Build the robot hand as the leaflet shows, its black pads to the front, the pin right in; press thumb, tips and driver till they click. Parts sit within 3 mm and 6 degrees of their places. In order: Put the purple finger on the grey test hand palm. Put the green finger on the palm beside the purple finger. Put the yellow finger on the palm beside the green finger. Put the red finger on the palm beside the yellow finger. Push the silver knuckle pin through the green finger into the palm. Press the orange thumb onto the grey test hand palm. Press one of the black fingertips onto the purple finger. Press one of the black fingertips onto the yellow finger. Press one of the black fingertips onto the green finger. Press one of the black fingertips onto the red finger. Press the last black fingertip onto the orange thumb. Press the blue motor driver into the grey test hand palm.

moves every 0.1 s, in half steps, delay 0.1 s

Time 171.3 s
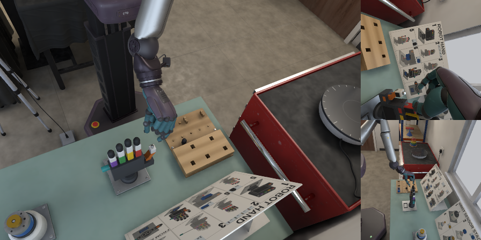C557 R500659340473584454585499448017t515525624i516569625m507543573r490540563l478540557e513538411

R548560544500454500500r500500502l500500502
R546562543502454499500r500500502
R544564539502454499500l501500501
R542566538502454499500
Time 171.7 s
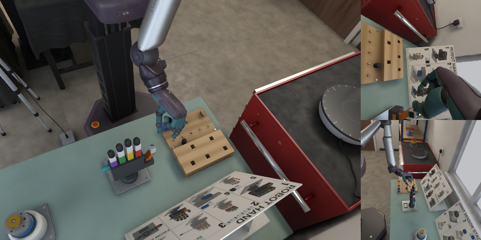C557 R510670348487585448597499474017t515525624i515569626m507544574r490540566l478540559e517548405

R539568537500454500500
R539568537500454500500
R537568536500456500500
R536568534501458502500
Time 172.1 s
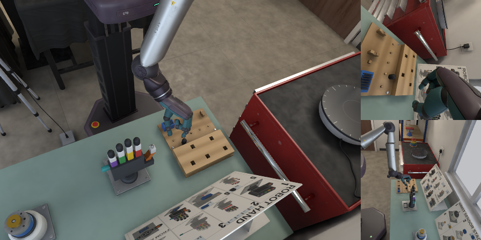C557 R518683354501585447600500503017t515525624i515569626m507544574r490540566l479540559e521560400

R532564529500466500500e521566488
R526554524502478499500e519556493
R517538517502488499500
hold
